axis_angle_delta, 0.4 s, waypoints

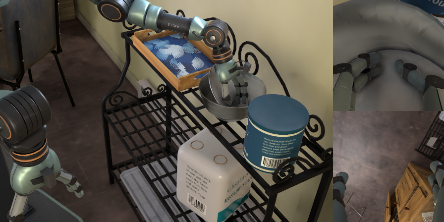R 656 -237 1126, 0 0 -100, 0 100 0, 126, tips 0 -75 146, 12 74 147, -12 74 147. L 664 498 946, 43 0 -90, 1 -100 0, 19, tips 0 19 145, 12 -18 146, -12 -18 147. Camera 1145 -512 1771, -47 63 -62, 80 61 0

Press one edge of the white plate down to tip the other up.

right position: 0.0 0.0 0.0; rotation: 0.35 -0.94 0.05 0.1
left position: 0.3 0.1 2.9; rotation: -0.25 0.94 -0.23 0.2; gripper: 2.0; thumb: 0.0 0.0 0.1; index: 0.0 0.0 0.0; middle: 0.0 0.0 0.0
